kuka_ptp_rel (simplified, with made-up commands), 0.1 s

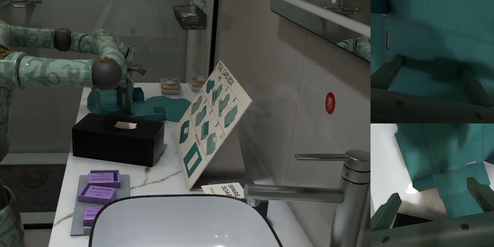R joints 105 34 -84 113 123 -115 28, 501 -119 100, 14 -1 -99, 99 -3 14, 110. L joints 98 10 -88 70 117 -106 92, 591 30 15, 1 0 -100, -3 -100 0, 95. Torso joints 197. Base. Camera -17 -1657 658, 43 82 -37, 89 -45 5

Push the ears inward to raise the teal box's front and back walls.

L: GRIP(96.0)
